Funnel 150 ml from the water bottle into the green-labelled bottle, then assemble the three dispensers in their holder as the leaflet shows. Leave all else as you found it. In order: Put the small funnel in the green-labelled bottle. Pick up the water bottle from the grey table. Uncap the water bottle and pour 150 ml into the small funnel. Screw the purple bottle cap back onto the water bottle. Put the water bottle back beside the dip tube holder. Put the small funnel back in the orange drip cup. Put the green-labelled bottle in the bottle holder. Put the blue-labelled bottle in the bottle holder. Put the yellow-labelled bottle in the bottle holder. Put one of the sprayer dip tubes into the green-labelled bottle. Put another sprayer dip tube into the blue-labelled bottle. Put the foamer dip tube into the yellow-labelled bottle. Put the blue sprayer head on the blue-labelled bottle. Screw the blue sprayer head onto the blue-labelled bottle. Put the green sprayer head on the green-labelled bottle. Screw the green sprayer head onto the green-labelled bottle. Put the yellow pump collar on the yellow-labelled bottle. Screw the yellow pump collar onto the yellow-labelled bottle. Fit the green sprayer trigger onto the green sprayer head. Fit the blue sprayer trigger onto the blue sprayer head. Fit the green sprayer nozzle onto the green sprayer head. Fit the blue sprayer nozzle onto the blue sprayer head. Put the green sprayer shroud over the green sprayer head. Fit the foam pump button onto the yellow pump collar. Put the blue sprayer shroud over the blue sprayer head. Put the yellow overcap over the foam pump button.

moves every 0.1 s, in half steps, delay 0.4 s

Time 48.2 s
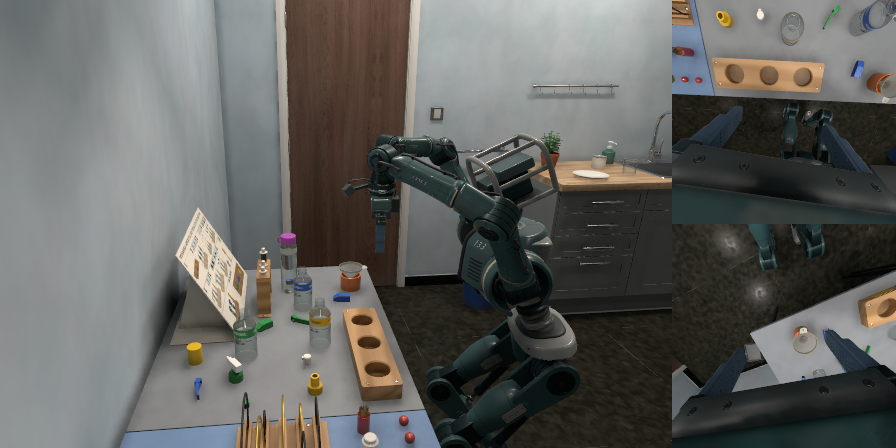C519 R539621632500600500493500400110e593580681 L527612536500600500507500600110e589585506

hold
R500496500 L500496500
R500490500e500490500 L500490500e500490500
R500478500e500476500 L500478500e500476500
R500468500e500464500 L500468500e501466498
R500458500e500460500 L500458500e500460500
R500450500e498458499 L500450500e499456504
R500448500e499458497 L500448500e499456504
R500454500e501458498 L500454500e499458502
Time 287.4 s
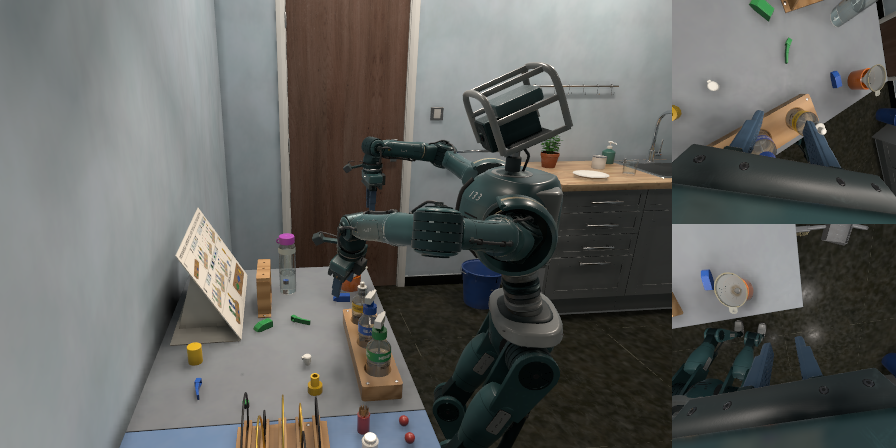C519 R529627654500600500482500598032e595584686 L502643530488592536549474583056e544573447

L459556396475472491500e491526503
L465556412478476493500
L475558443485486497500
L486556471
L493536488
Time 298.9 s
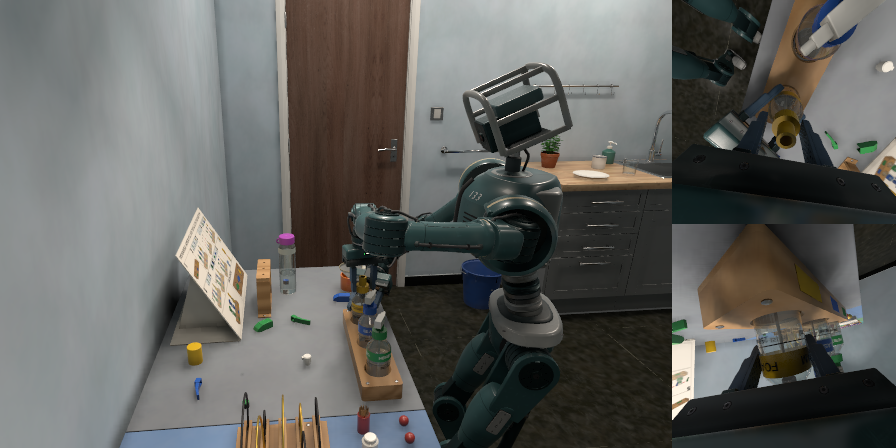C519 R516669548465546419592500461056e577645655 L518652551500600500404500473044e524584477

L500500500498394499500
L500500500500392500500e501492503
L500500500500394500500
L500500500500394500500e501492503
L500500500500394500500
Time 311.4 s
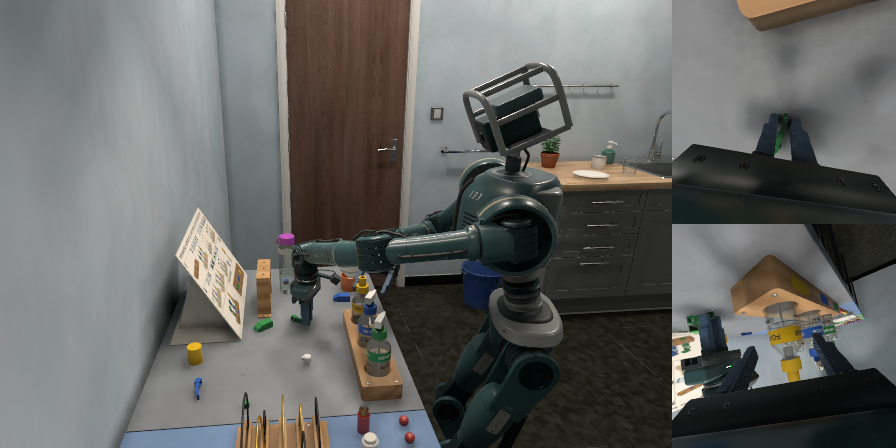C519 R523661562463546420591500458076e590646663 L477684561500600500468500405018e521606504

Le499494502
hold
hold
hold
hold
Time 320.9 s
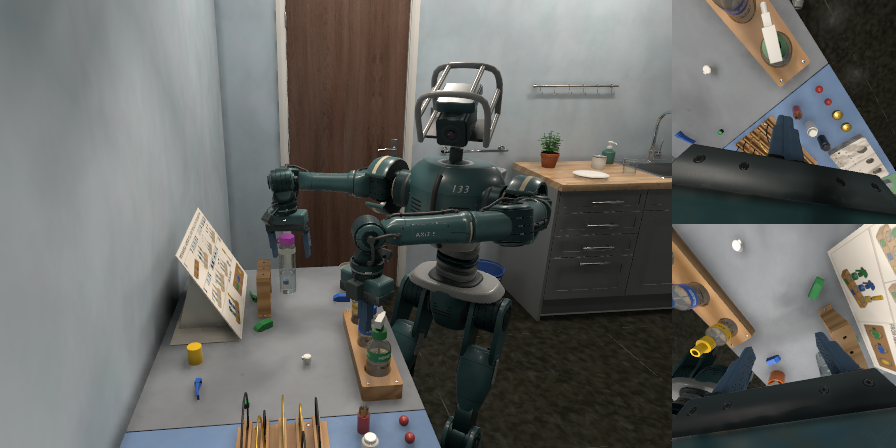C519 R466632561511599503402510515084e458595632 L514636473500600500569500427000e589580483

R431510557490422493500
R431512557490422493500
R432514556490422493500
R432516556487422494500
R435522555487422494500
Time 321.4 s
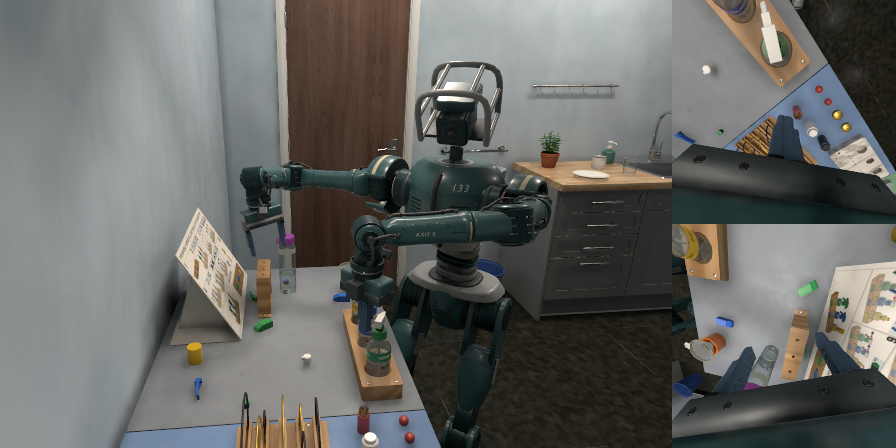C519 R448634576515599504417515446084e461595644 L515636473500600500569500427000e589580483

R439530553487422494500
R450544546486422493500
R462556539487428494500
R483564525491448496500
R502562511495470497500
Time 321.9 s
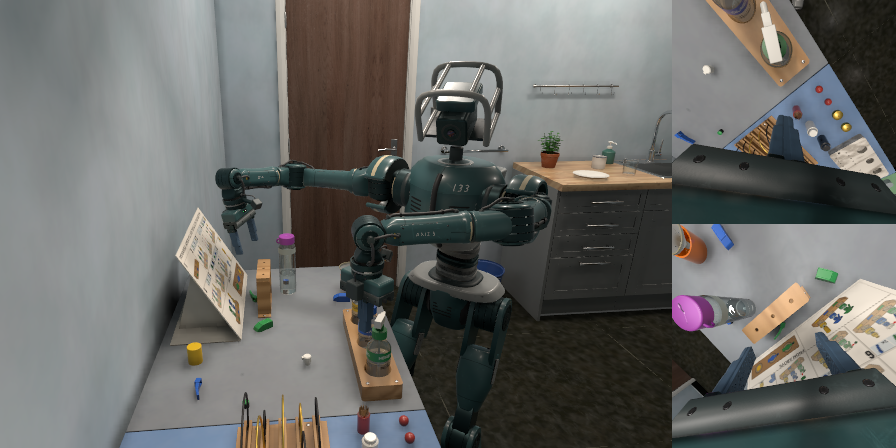C519 R430638591519598505474510404084e463596648 L515636473500600500569500427000e589580483

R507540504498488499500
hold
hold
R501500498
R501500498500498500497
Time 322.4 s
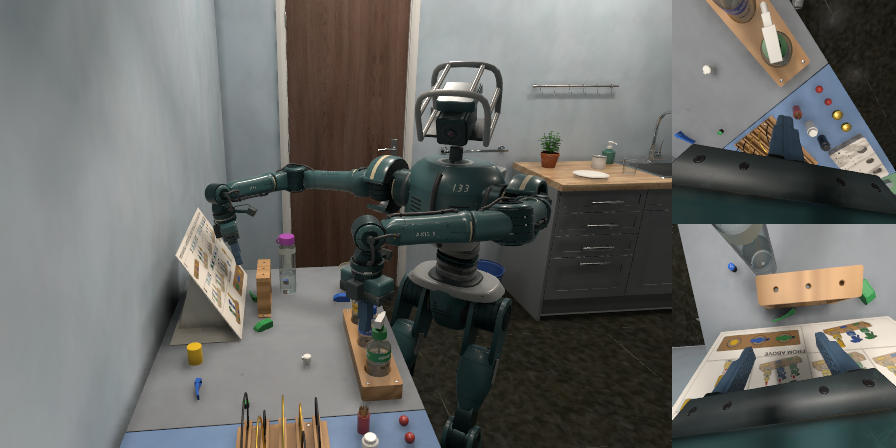C519 R422652600522597506527500404084e463598649 L515636473500600500569500427000e589580483

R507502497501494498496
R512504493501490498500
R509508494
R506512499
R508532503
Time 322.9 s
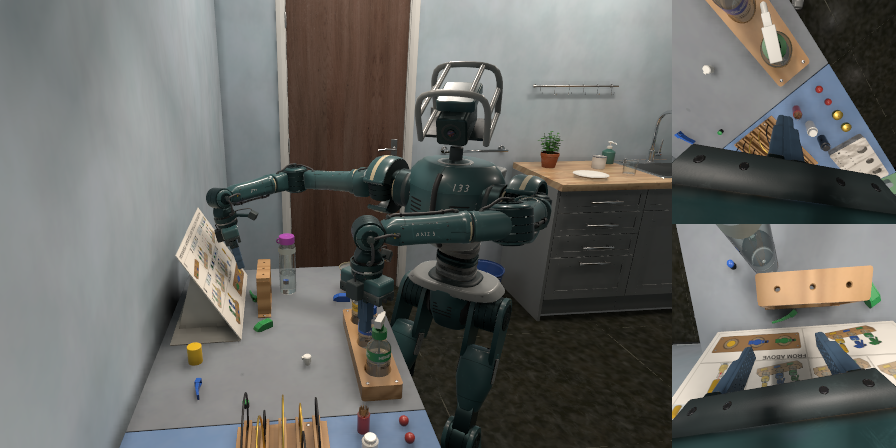C519 R423654600522597507529500404084e463598650 L515636473500600500569500427000e589580483

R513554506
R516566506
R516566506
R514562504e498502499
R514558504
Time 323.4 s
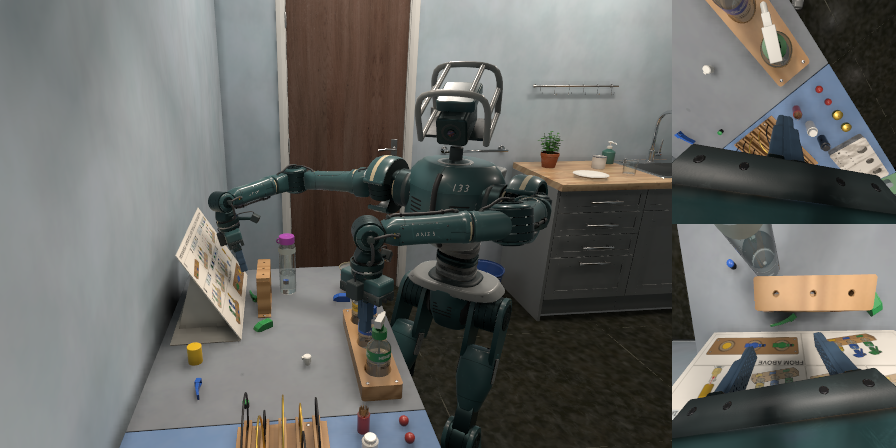C519 R425658600522597508533500406080e463599650 L515636473500600500569500427000e589580483

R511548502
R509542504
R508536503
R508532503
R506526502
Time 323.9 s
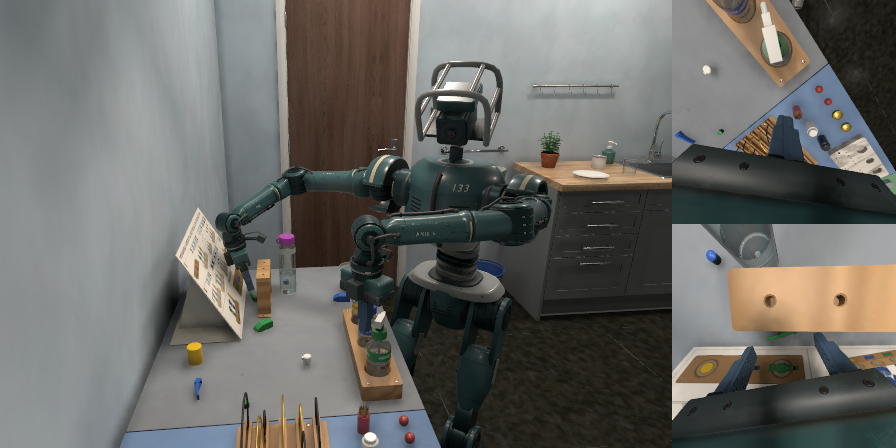C519 R429675601522597508533500406080e464601650 L514636473500600500569500427000e589580483

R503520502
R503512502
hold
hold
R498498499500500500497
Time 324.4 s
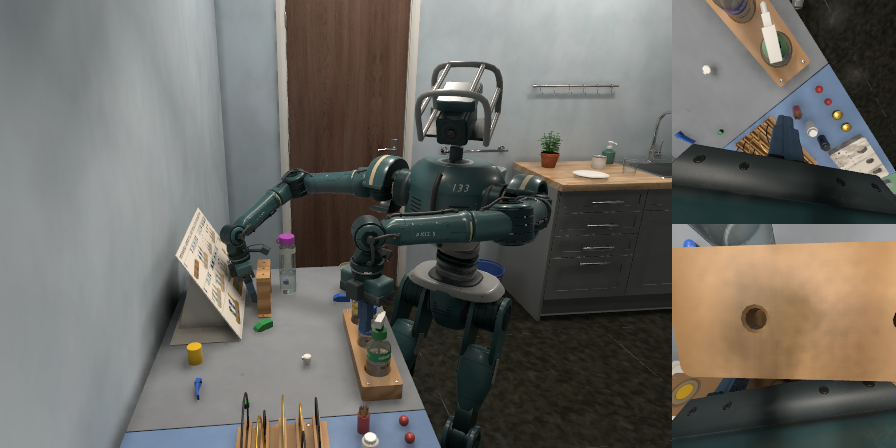C519 R431684602522597508533500406080e464603650 L515636473500600500569500427000e589580483

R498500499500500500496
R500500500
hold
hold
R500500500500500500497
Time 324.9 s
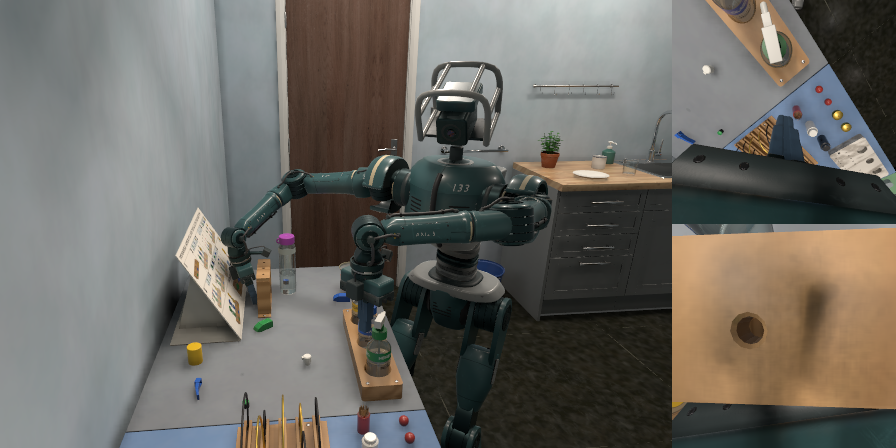C519 R432686602522597508533500406080e464603650 L515636473500600500569500427000e589580483

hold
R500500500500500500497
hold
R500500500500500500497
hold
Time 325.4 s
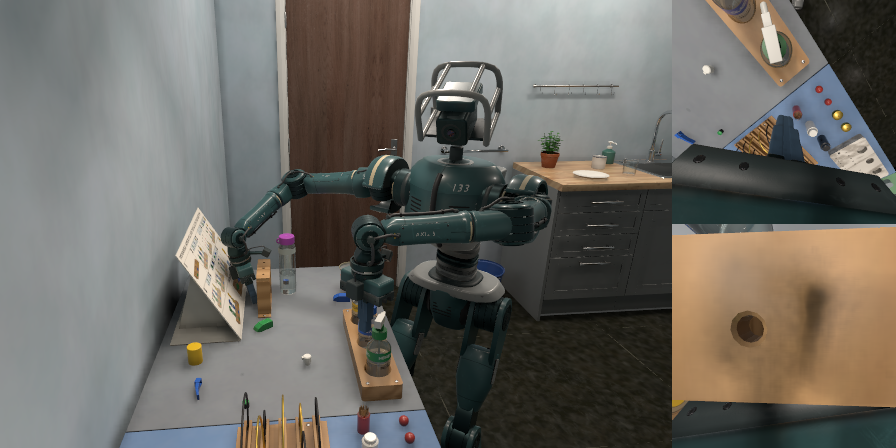C519 R432686602522597508533500406073e464603650 L515636473500600500569500427000e589580483

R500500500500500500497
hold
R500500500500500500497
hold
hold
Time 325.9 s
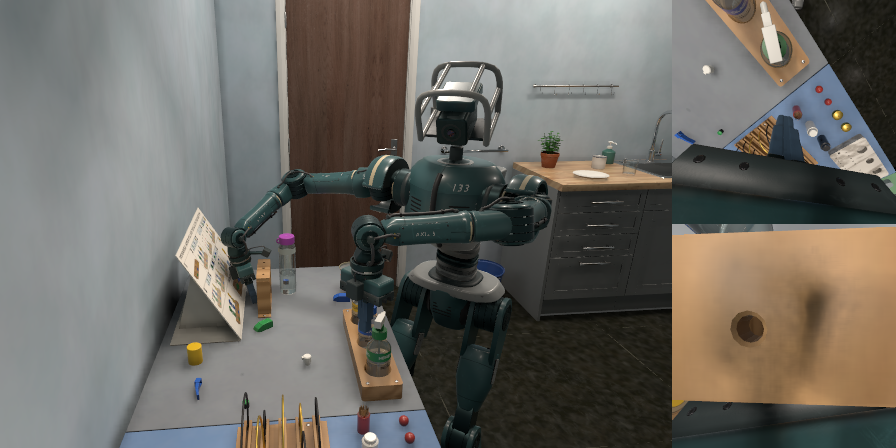C519 R432686602522597508533500406067e464603650 L515636473500600500569500427000e589580483

R500498500
R498492499
R497484498
R494474498
R491464496
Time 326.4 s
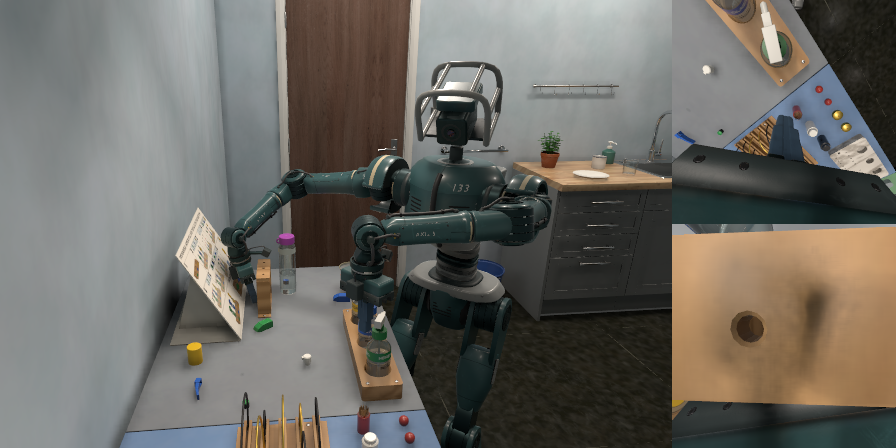C519 R432686602522597508533500406063e464603650 L515636473500600500569500427000e589580483

R488450497
R484436494
R483422493
R480414494
R478410493
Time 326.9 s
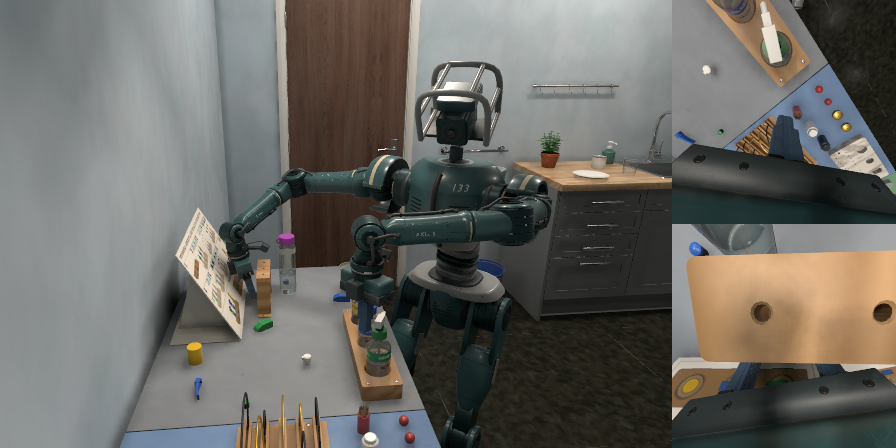C519 R430680601522597508533500406063e464602650 L515636473500600500569500427000e589580483

R481416492
R489448495
R496482499
hold
hold
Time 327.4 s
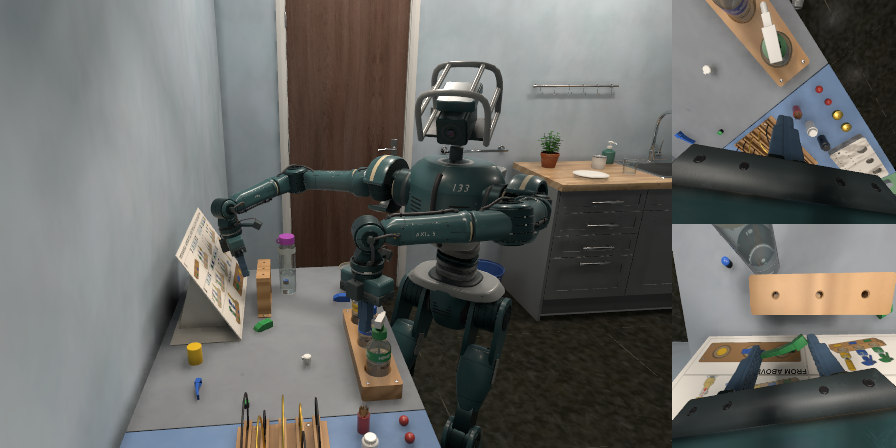C519 R425660600522597508533500406063e464599650 L515636473500600500569500427000e589580483

hold
hold
hold
hold
hold
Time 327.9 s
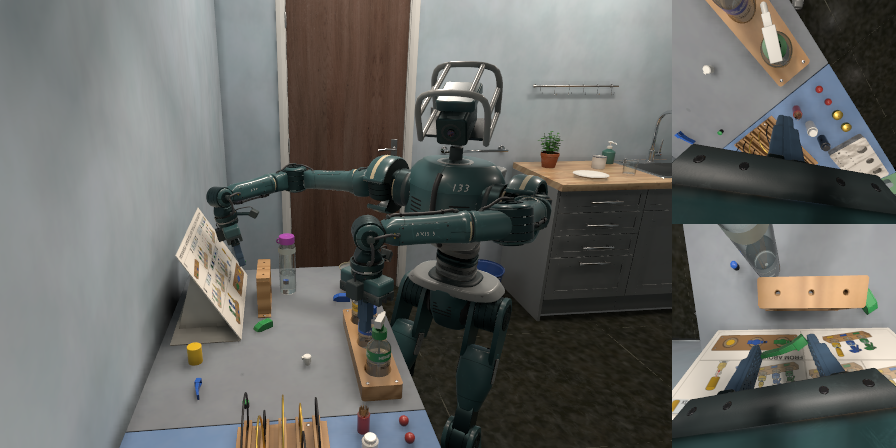C519 R424653599522597508533500406063e463598649 L514636473500600500569500427000e589580483

R503472495500502500500
R510444485500508500500
R531442453499516502500
R552460422501524503500
R566478400501530503500
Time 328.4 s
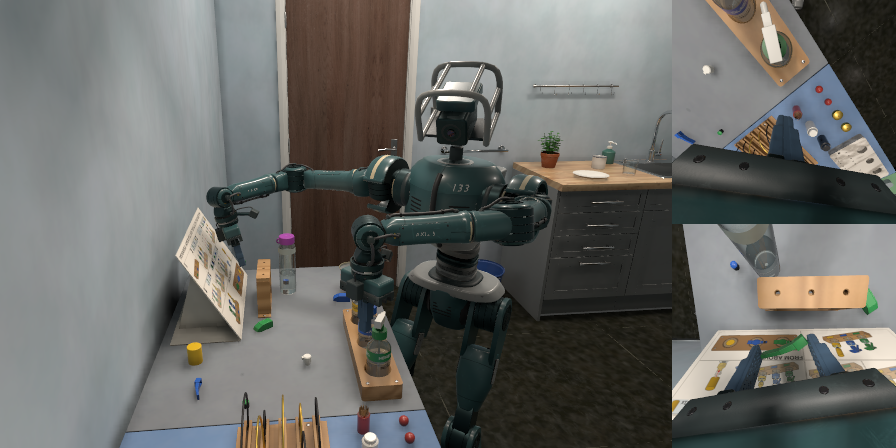C519 R424653599522597508533500406063e463598649 L515636473500600500569500427000e589580483

R572492392501534503500e484498456
R576504389499536502500
R577510391499536502500
R578518393500536500500
R578522393500536500500
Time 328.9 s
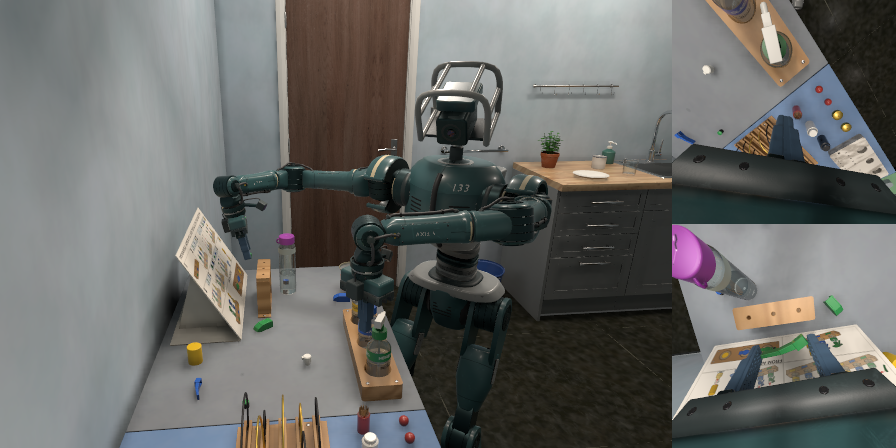C519 R433642584521598504516501401063e461597645 L515636473500600500569500427000e589580483

R578528393497536501500
R579532396497538501500
R579536399498538499500
R578540401498538499500e505516420
R575546401498538499500
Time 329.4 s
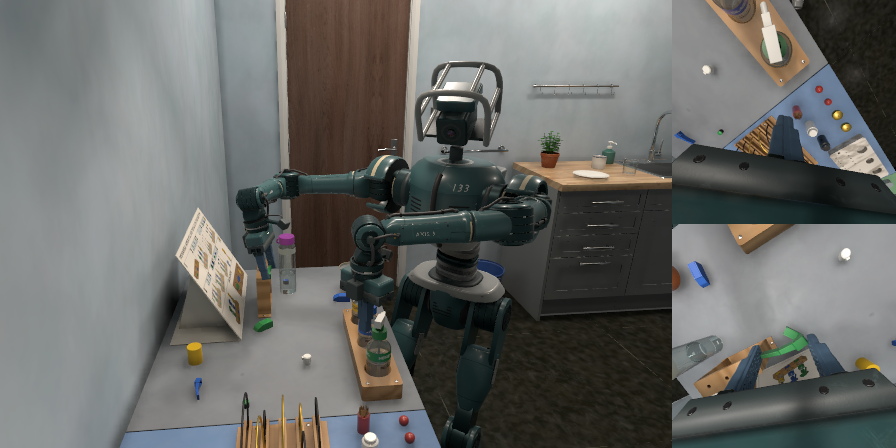C519 R454645555519598498484501401063e458599629 L515636473500600500569500427000e589580483

R572550402497538498500
R570558402497536498500
R566564407497536498500
R557570418497534498500
R544576433497530498500
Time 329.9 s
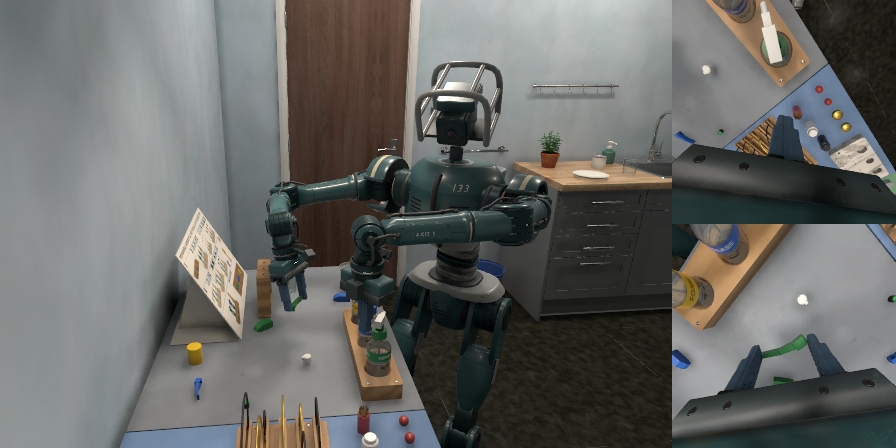C519 R474655528517598491451500413063e459605607 L515636473500600500569500427000e589580483

R525576459498520499500
R509568482498512499500
R499540494498506499500
R497514501
hold
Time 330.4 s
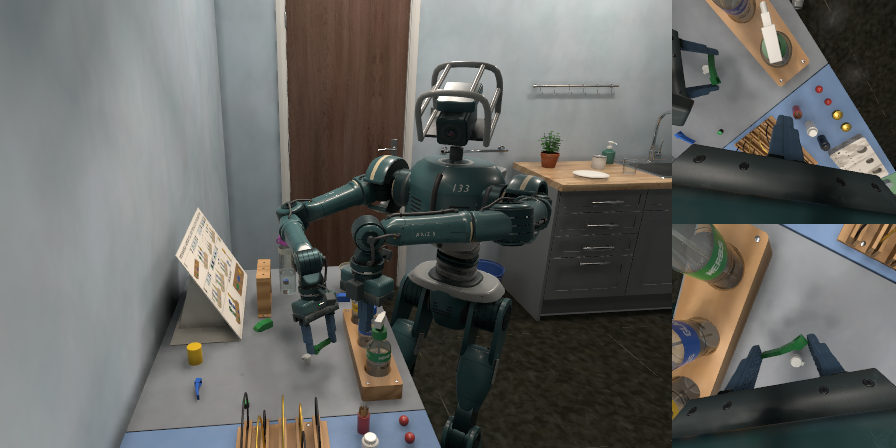C519 R491673505515598484427500432063e467614587 L515636473500600500569500427000e589580483

hold
hold
hold
hold
hold
